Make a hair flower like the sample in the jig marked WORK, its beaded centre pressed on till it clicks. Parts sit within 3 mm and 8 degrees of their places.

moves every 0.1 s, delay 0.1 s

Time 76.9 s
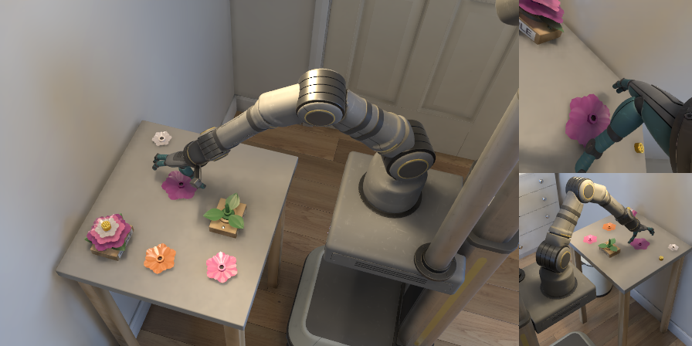C554 R448774449498600501410498543081t513470590i518608592m503609593e528674423

R500518501t500509507i500489508m500489508
R500515501t500506504i500495503m500494503
R500509501500499501500t500504502i500496502m500496502
Rt500501501
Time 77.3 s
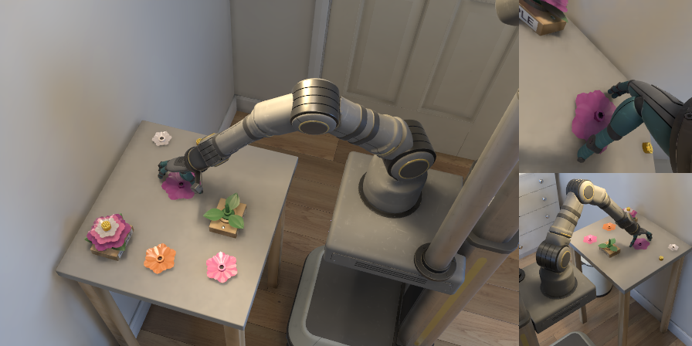C554 R448780449498600501410498543081t513481599i518596600m504597602e526677421

Rt500497497i500495502m500497501
Rt500496498i500499501m500500501
Rt500503501
Rt500502501i500502499m499500500
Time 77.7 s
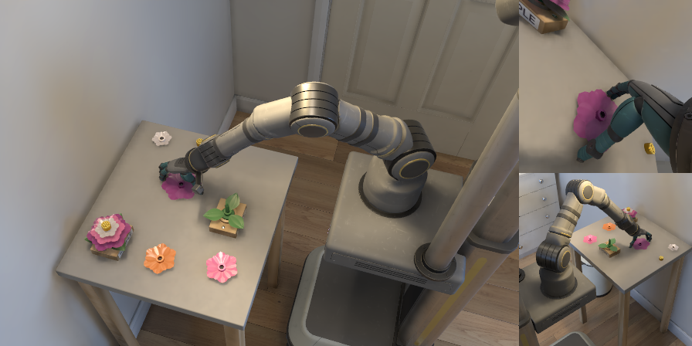C554 R448781449498600501410497543081t513479598i518593602m504595603e525678420

Ri500498501m500496502
Rt500505503i500495503m500494503
Ri500496503
Ri500496502
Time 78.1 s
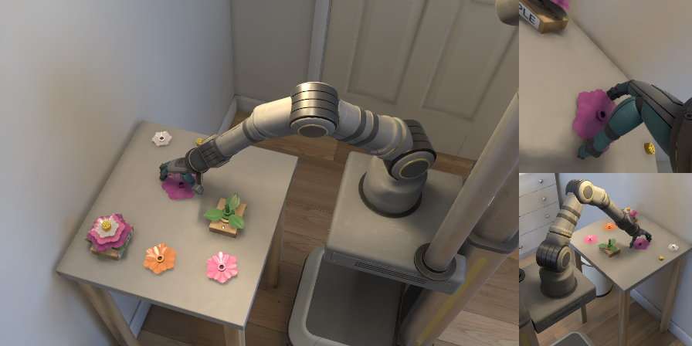C554 R448781449498600501410497543081t513483600i518592603m503592605e525678420

Rt500505502
Rt500504502m500498500
R501495500
R502487499t500504502i500501500m500498500
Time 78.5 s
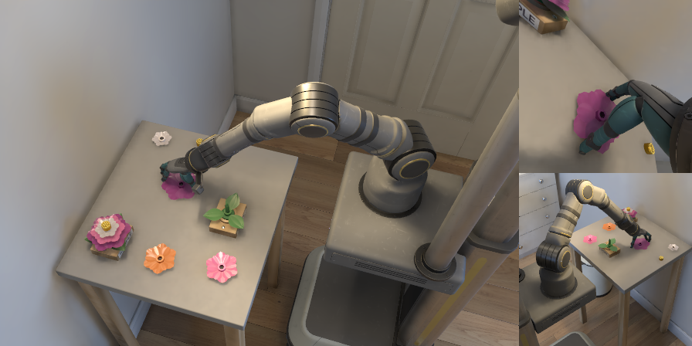C554 R448780449497600501410497543081t512487602i517588605m503591605e525678420

R509477494500499500500
R518468486500498500500
R529463476500497500500t501503501i501500500
R536461469500497500500
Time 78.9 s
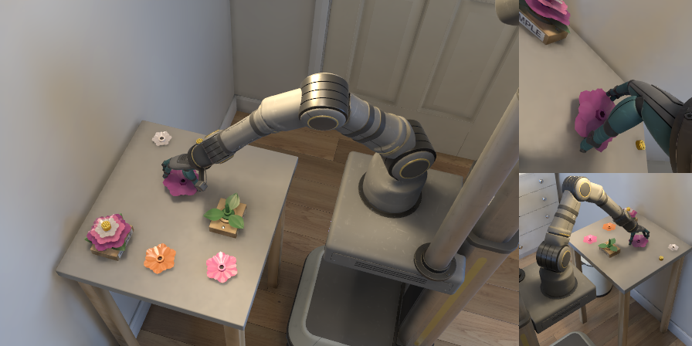C554 R452773446497600501409497541081t513489603i518590604m503590605e529673420

R542463465500496500500
R545467463500496499500
R547476462499496499500
R547486461499497499500i500499501
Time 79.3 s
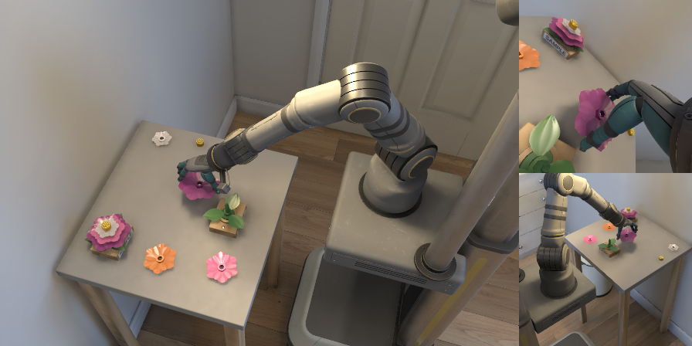C554 R465761435497600501407497537081t513490603i518590604m503590605e545661414

R542494466500497499500
R533498473
R521499484500499500500t499502500
hold
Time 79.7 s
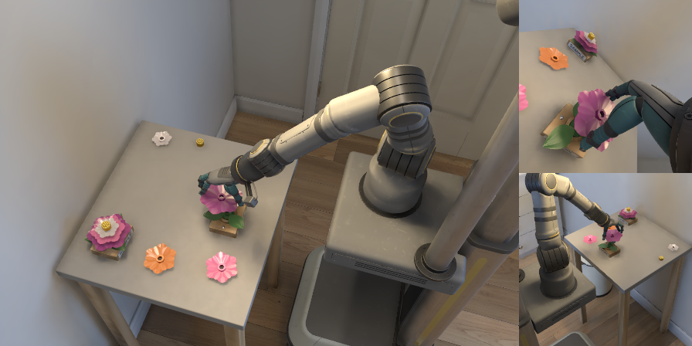C554 R478758424497600501406497534081t513490603i518589604m503590605e559657408

R504500498t499502501i499500500
Rt500503501
Rt500501501
Rt500503501
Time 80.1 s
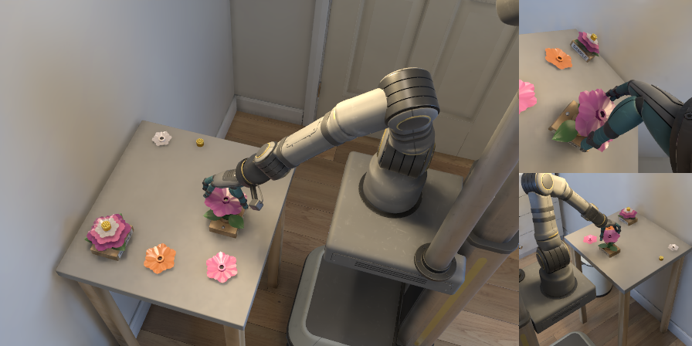C554 R480758423497600501406497534081t513490603i517589604m503590605e561656406

Rt500502500
hold
Rt500501500
Rt499501500
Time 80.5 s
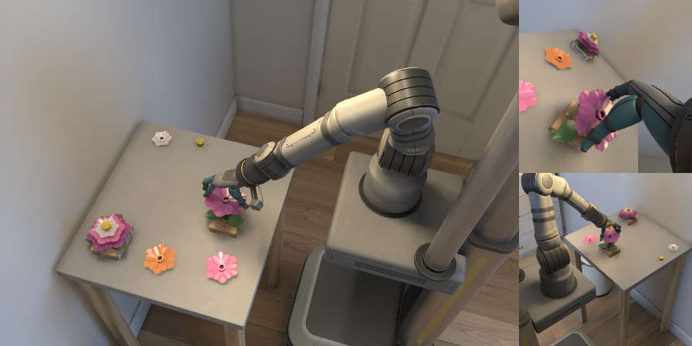C554 R480758423497600501406497534081t512490603i517589604m503590605e561656406

Rt499502501i501500500
Rt500501501
R500500500500499499500
R500502500502499498500t501499500
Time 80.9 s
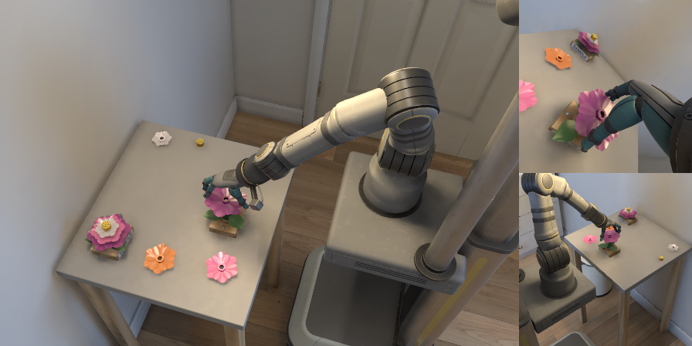C554 R480758423497600501406497534081t512490603i518589604m503590605e561656406

R500504499504499497500t501500500
R500506499505499496500
R500507499504499497500
R500507501503499498500t500501500
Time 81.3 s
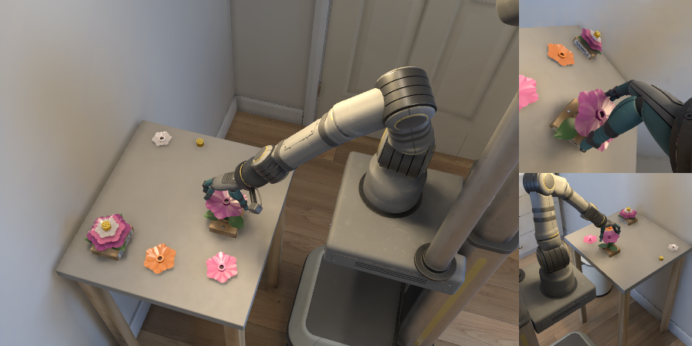C554 R480760422501600505406499533081t513489603i518588605m503589605e560657407

R500507501i500501499
R500507501t500502500
R500507501i499502499
R500507501t500501501
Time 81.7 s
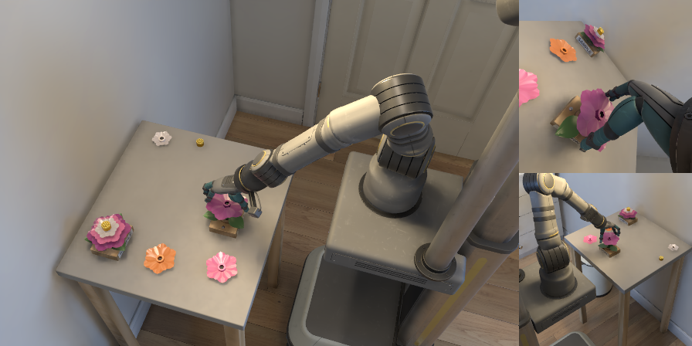C554 R480762422502600507405499532081t513490603i518587605m503589605e558658404

R500508501i500503499
R500509501499499500500i500504499
R500510500t500502500
R500511501500498500500t500501500i500501500
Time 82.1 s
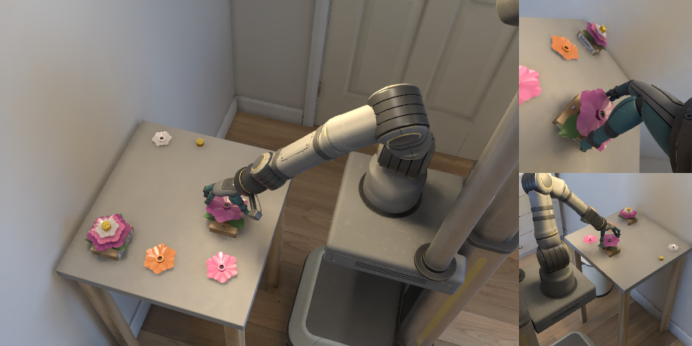C554 R481765422502600507405499532081t513490603i517590604m503589605e557660401

R500511501500498500500
R500509501500498500500i500499500m500501500
R500507501500498500500
hold
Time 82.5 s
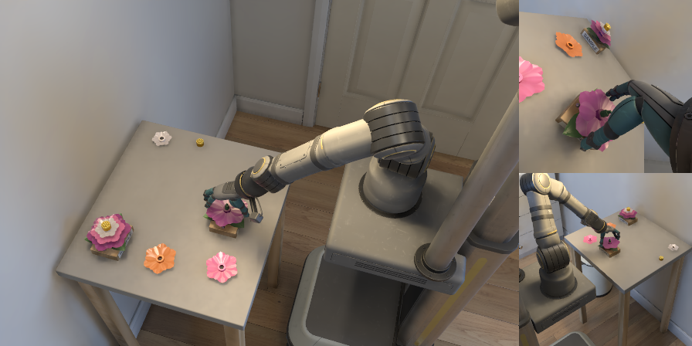C554 R481768422502600507405499530081t513490603i517589604m503590605e555663396

Rt500501500i500498501
hold
Rm500499500
Ri501500500
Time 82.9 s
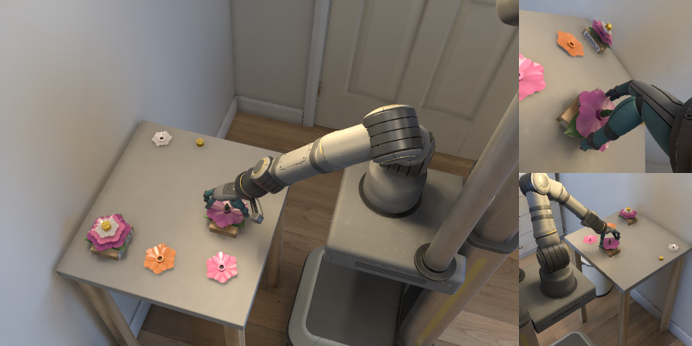C554 R481769422501600507404499529081t513490603i517589604m503590605e555665394

Rt500499499
Rt500502501
Rt500499500
hold
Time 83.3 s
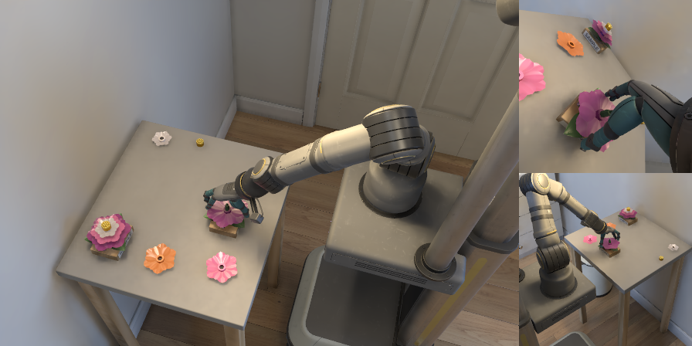C554 R481769422501600507404499529081t513490603i518588605m503589605e555665394

Rt500501500i500503499m500502499
Rt500493497i499510494m500508496
R500499500t500491496i499511493m500509495
Ri500507495
R500498501m500503498
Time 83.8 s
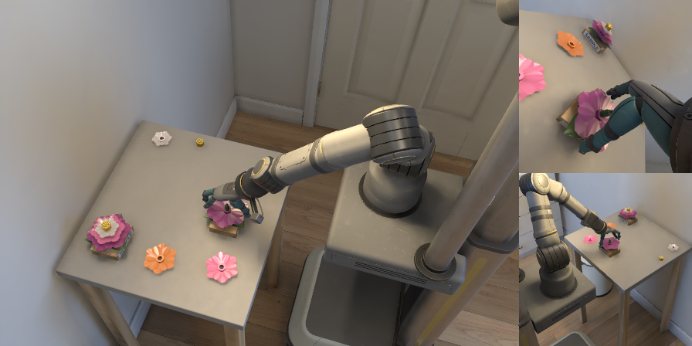C554 R481769422501600507404499529081t513485601i518595602m503595602e555665394

R500492501
R500484501
R499475493499498500500
R498469481499495500500
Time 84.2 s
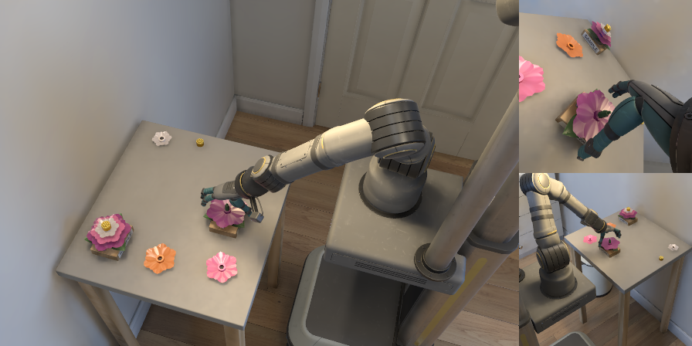C554 R481767422501600507404499529081t513481599i518598599m503598600e556662397

R496474465498491500500
R495485451498487500500
R495501443497484500500
R495514441497483500500
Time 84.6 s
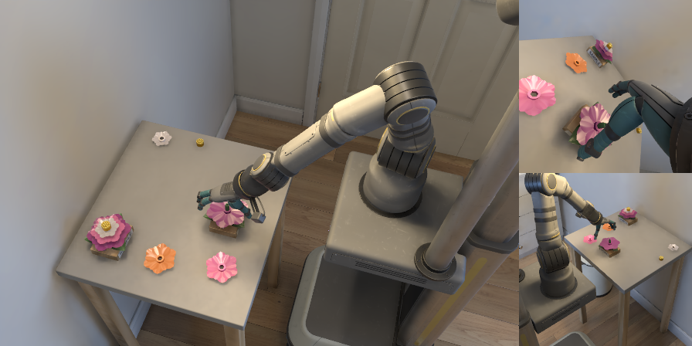C554 R480759413501600505402500521081t513481599i518598599m503598600e560656409

R496525447496482500500
R496533456496482500500e488524457
R498533469497484500500i500500501e489527457
R498529482498488500500e491526464
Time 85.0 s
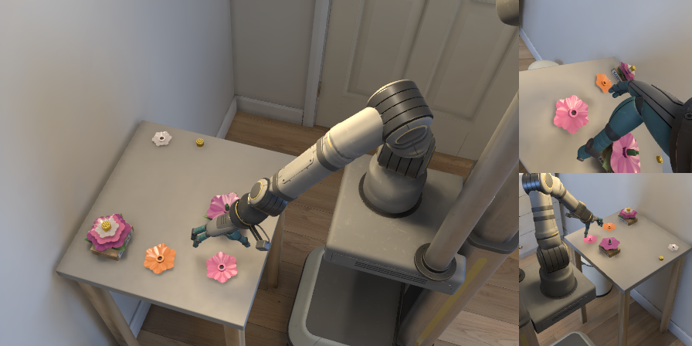C554 R478765394500600502400500501081t513481599i518598599m503598600e557661400

R499520493498492500500e494519476
Re497511487
hold
hold
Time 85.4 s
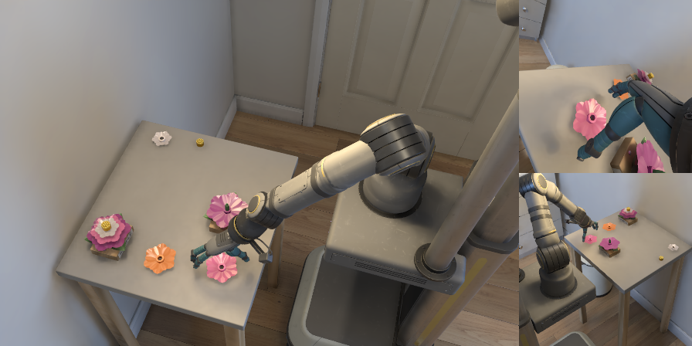C554 R478773389500600500401501489081t513481599i518598599m503598600e555667390

hold
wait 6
R500508501t500505502i500494503m500496502
R500515502t500510505i500488506m500491505
R500518501t500512505i500488505m500488505
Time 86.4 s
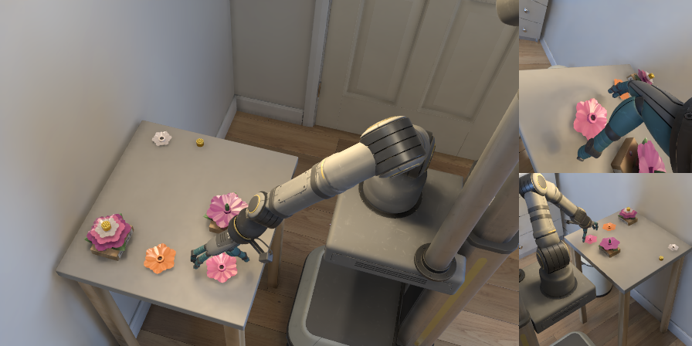C554 R478774389500600500401500489081t513481599i518597600m503598600e555668389

R499515501t500506503i500494503m500490503
R500509501t500504502i500497501m500496501
Rt500502501i500498500m500497500
Rt500503501
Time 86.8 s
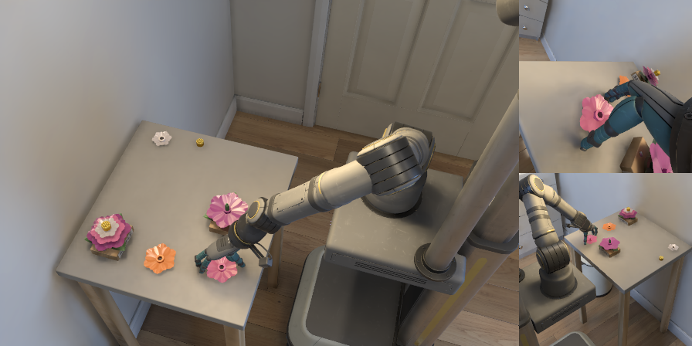C554 R478779389500600500401500489081t513491604i518587605m503586605e553673384

Ri500499500
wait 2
Rt500504500i500495500m500495500
Rt500504500
Rt500504500
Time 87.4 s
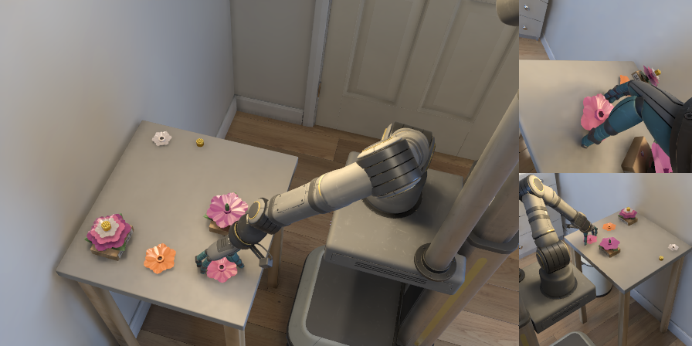C554 R478780389500600500401500489076t513495605i518583605m503584605e554674384

Rt500502500i500498500
Rt500503500i500498500m500498500
hold
R500496501t500503500i500498500m500498500
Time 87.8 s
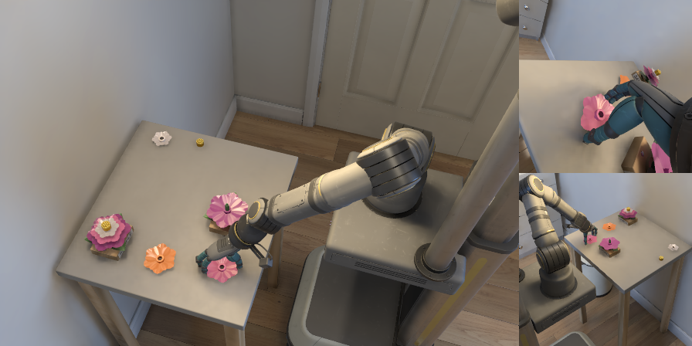C554 R478780389500600500401500489069t513498605i518579605m503580605e554674384

R500490502500501500500i500498500m500498500
R500480506500504500500
R500470513500508500500
R501463523500512500500t500501500
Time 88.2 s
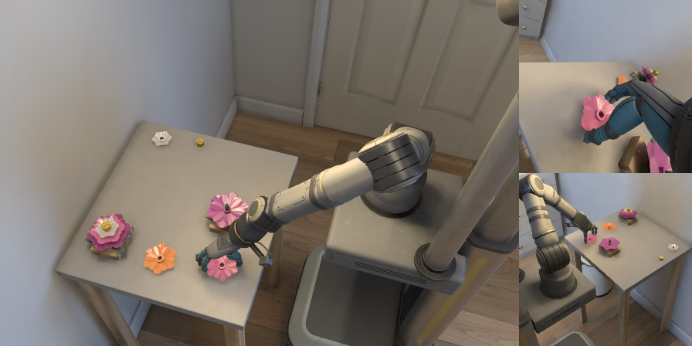C554 R478777390500600500400500490067t513499605i518578605m503579605e554671386

R503459533500514500500
R504461543500515500500
R504466550500515500500i500500501
R504474554500514500500
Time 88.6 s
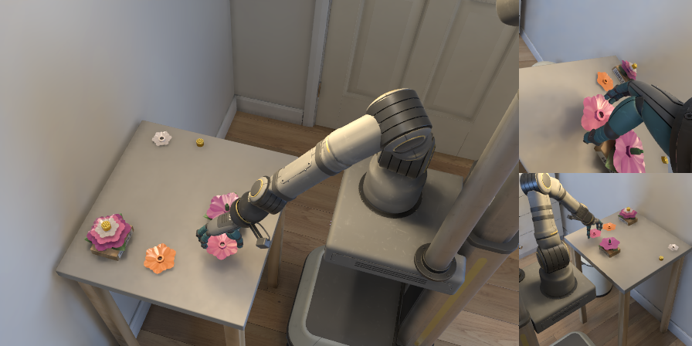C554 R479764399500600500400500505067t513499604i518578605m503579605e558660401

R504484554500514500500e509489528
R505492548500513500500
R504497538500511500500
R502499526500508500500
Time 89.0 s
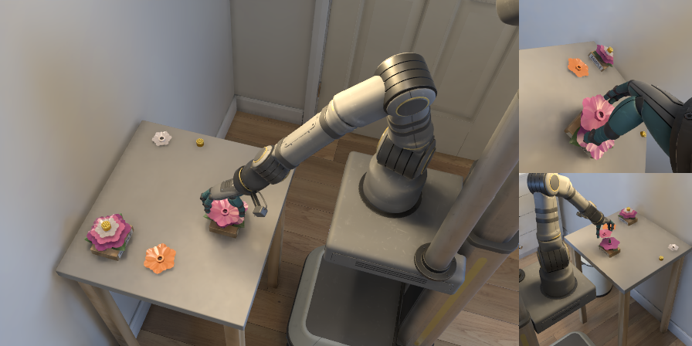C554 R480758416500600499402500521067t513499604i518578606m503579605e561655413

hold
Ri500499499
R500500502
hold
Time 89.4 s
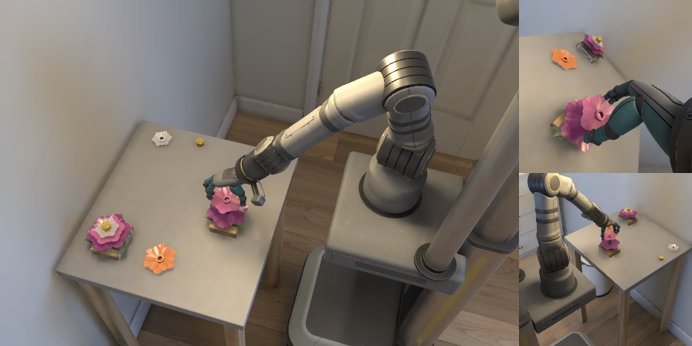C554 R481758423500600499404500528067t513499604i518578606m503579605e561654414

hold
hold
hold
R499502501
R499505501501501500500
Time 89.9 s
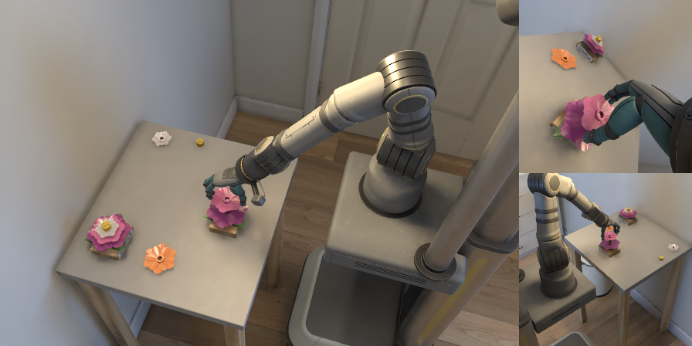C554 R481758423500600499404500528066t513499604i518578605m503578605e561654414

R498507501
R498508500
R499507501500501500500
R500507501
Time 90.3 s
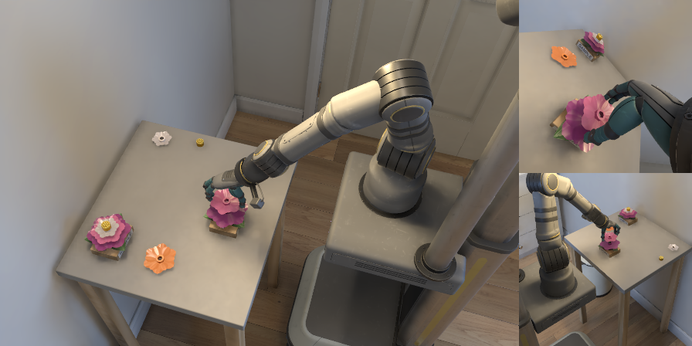C554 R480760423500600500404500529066t513499604i518578605m503578605e559656410

R500507501
R500507501
R499507500
R500507501
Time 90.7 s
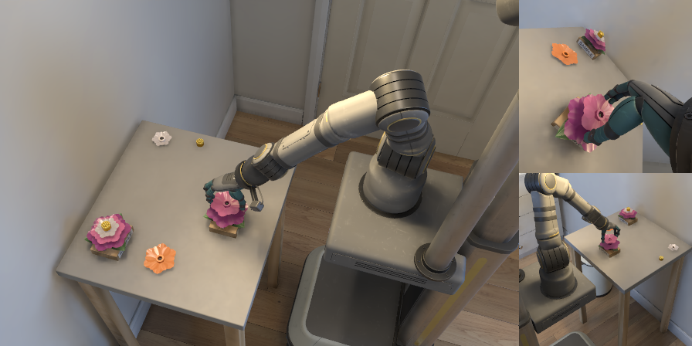C554 R480762423500600500404500529066t513499604i518578605m503578605e558658406

R500508501
R500509501t500502500i500499500m500498500
R500509501
R500507501
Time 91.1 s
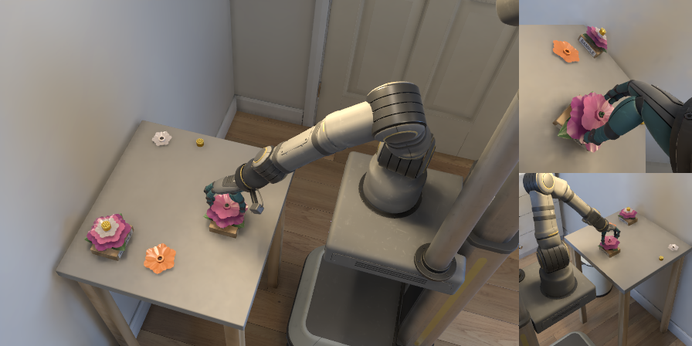C554 R480765423500600500404500530066t513499604i518577605m503578605e556660402

hold
R500501501
hold
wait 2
Rt500501500m500499500
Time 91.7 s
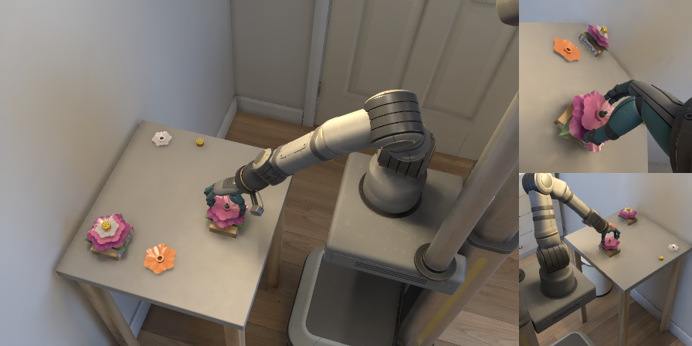C554 R480767423500600500404500529065t513500604i518577605m503578605e555662399

Rt500499500m500501500
R500498501i500501500
R499497501t500498500i500502500m500502500
R499489502t500498500i500503500m500503500
R497482504t500497500i500504500m500503500
R489478515t500493499i500509499m500508500
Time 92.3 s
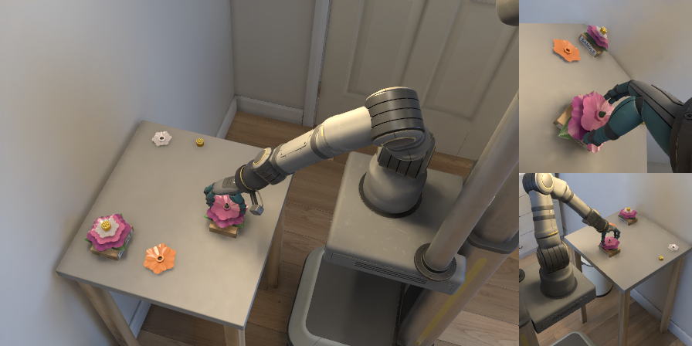C554 R480765423500600500404500530069t513498604i518579605m503579605e556661401

R481480527i500508500
R471486540500501500500t500496500
R465494549500502500500
R461502555
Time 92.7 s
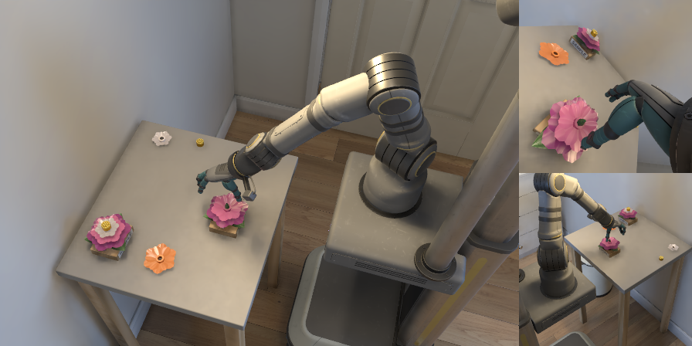C554 R475759430500600501404500529081t513491603i518588604m503587605e555656416

R459509557499502500500
R459512557e466521546
R459514558499502501500e469526547
R460514558e472530549
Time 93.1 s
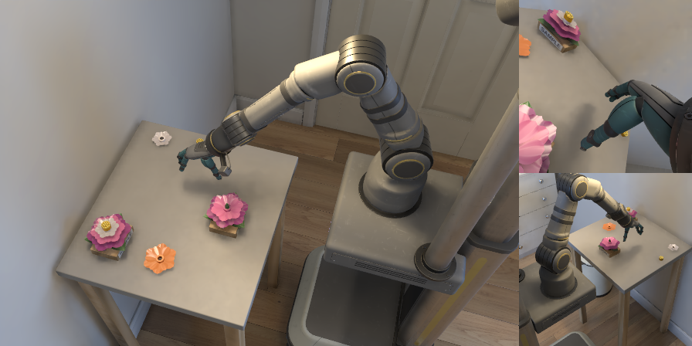C554 R462761447501600501405501531081t513491604i518588605m503587605e544661432

R460515558500502501500e476535552
R460514557e480541554
R459515557500502500500
R460514556
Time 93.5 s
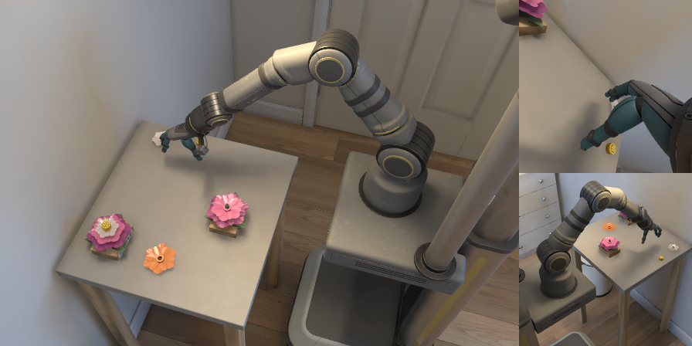C554 R448766466501600500406501533081t513491604i518588605m503587605e535671449

R462514554500502501500
R469515546500502501500
R477516535
R486514521e493533511
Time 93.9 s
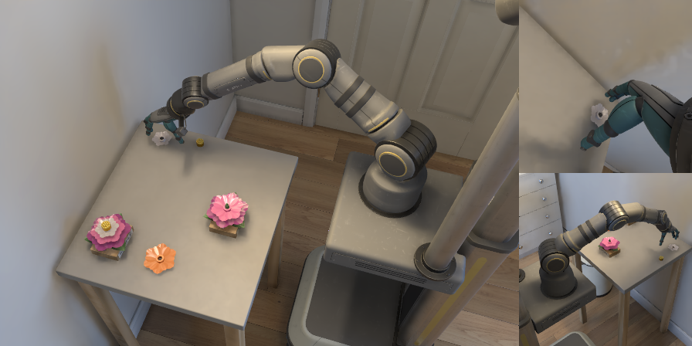C554 R435770483501600500406501535081t513491604i518588605m503587605e530689462

hold
hold
hold
hold
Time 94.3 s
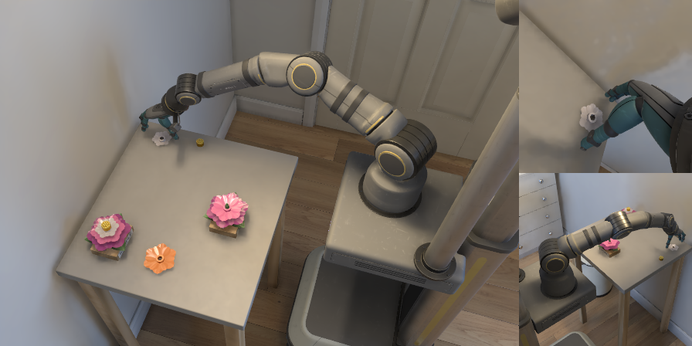C554 R432774489501600500406501535081t513491604i518588605m503587605e528697465

hold
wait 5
R501507500t500506501i500495501m500496500
R501514499t500511501i500490501m500491500
R501518499t500512500i500487500m500488500
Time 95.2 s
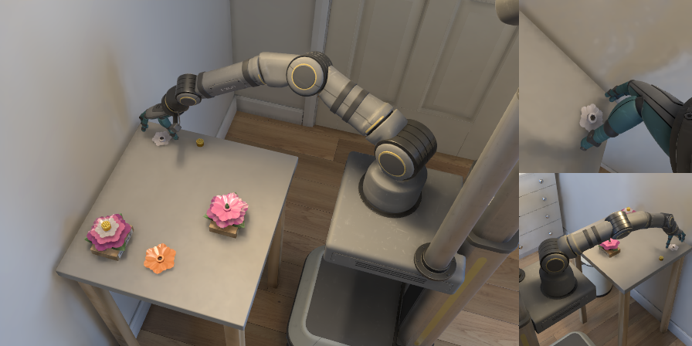C554 R432774488500600500406500535081t513492604i518587605m503587605e528698465

R500516500t500504500i500499500m500499500
Ri500501499m500499500
R500505500t500502500i500498500m500496500
Rt500505500i500496500m500497500
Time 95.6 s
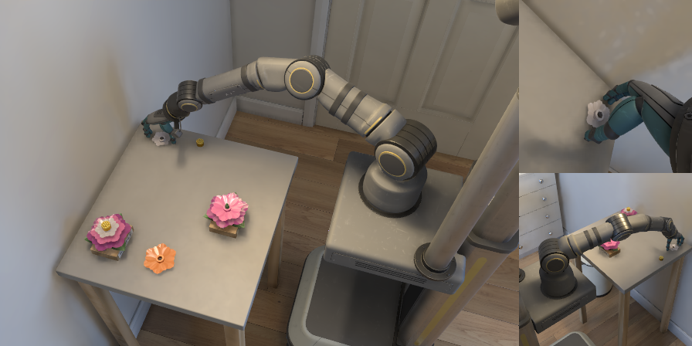C554 R432779488500600500406500535066t513501605i518579606m503580605e527700465

Rt500501500i500498500
Rt500501500i500499500m500499500
R500499500t500505500i500496500m500497500
Rt500503500i500498500m500498500
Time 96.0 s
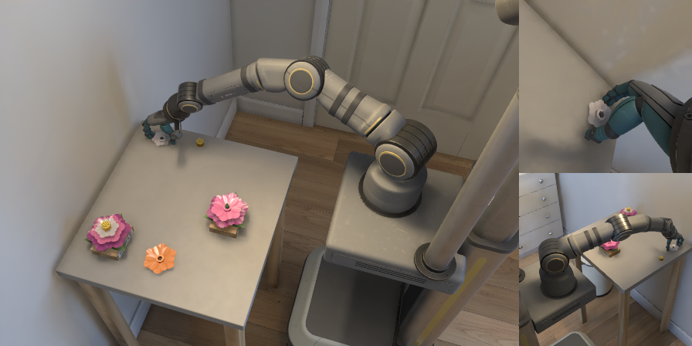C554 R432780488500600500406500535060t513504605i518575605m503576605e527701465

Rt500503500i500498500m500498500
Rt500502500i500498500m500498500
Rt500501500
Ri500499500m500499500
Rt500503500i500498500m500499500
Rt500501500m500498500
Rt500502500m500499500
Rt500503500i500498500m500498500
Rt499500500i500499500m500499500
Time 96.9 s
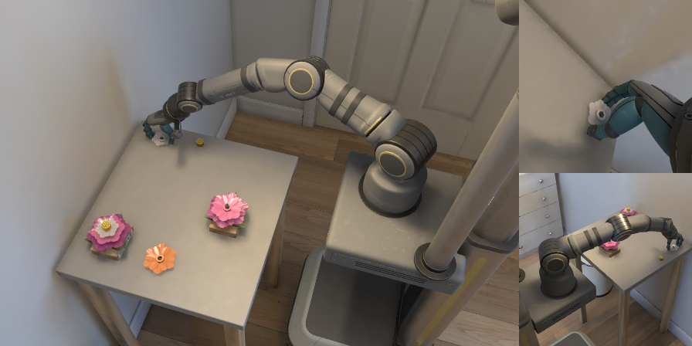C554 R432780488500600500406500535049t513509605i518570605m504571605e527701465

R501495500t500503500i500498500
R502488498i500498500m500499500
R507481490
R516477477500499500500t500503500i500498500m500498500
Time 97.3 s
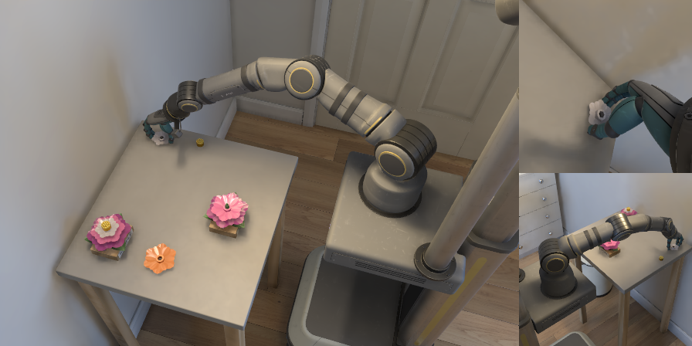C554 R432779488500600500406500535047t513511605i518569605m504571605e527700465

R527478464
R535480453500498500500i500498500
R540483448e516443463
R542484446t500502500e517447456
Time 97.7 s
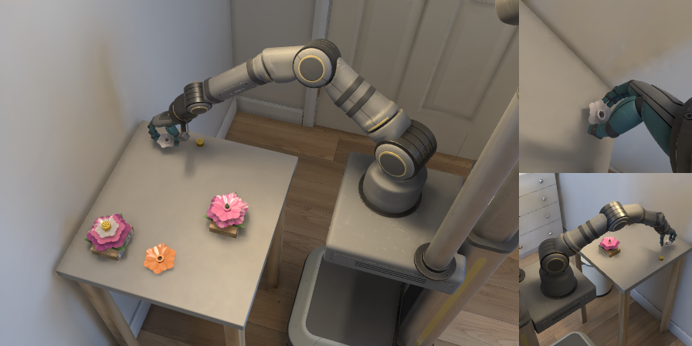C554 R439771478500600501406500534046t513511605i518569605m504570605e531685461

R542484446499499499500t500501500e518453451
R542484445499498499500i500499500
R541484445
R541484444500498499500
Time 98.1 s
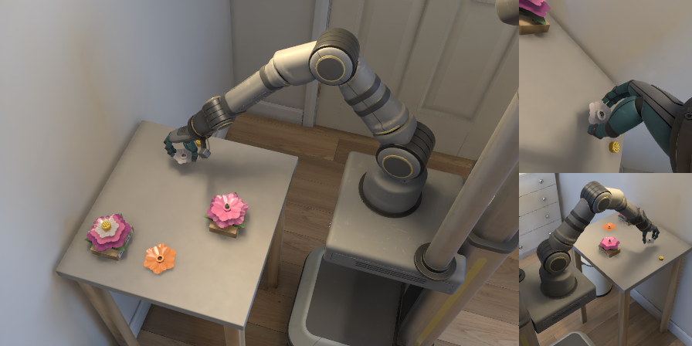C554 R452766460500600500405500533045t513511605i518568605m504570605e537668445

R541484444
R541484444500498500500
R541486445
R540490447500498500500
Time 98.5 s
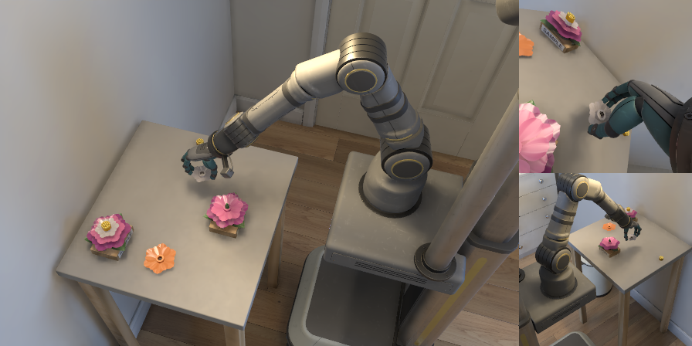C554 R466761442500600500405500531045t513511605i518568605m504569605e547658429

R535494454
R528498464500499499500
R518500476
R510501487
